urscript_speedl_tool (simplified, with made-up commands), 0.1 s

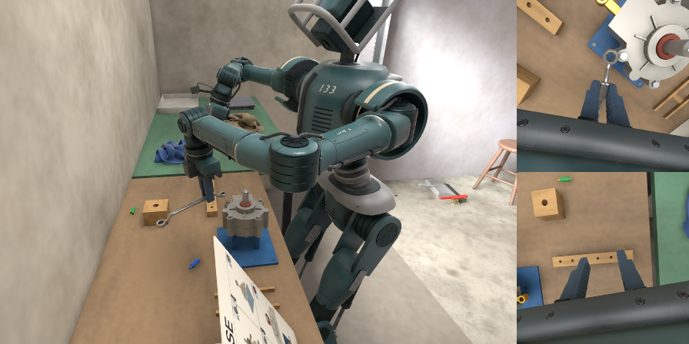R -172 389 1055, -39 92 -11, -28 0 96, 40. L -125 445 757, 9 99 7, 59 0 -81, 11. Base. Camera 598, 1 44 90, 100 -2 0

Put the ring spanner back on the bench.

right: speedl(in_tool([0.000, 0.000, 0.000, 0.00, 0.00, 0.00]), a=5)
right: rq_move(163)
left: speedl(in_tool([-0.013, 0.043, 0.020, 0.00, 0.00, 0.00]), a=5)
left: rq_move(255)
set_base([0.000, 0.000, 0.00])
